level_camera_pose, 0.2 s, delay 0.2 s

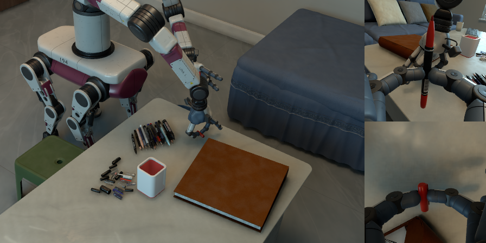R 150 1214 1501, 11 99 9, 78 -14 61, 6, tips 0 -15 128, 23 83 143, 0 9 131, -23 86 142. L 139 1089 1668, 19 0 -98, -98 0 -19, 3, tips 0 13 129, 23 -89 140, 0 -8 132, -23 -77 145. Camera 1240, 4 61 79, 100 -6 0
R537803625511599509578486561006t500500500i500500500m500500500r500500500 L535772667519500402402500481003t500500500i500500500m500500500r500500500

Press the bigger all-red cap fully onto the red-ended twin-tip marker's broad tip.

R537802625511599509578486561000t500504499i500495502m500490494r500497502 L535772667519501402402500481000t500491493i500499499m500514492
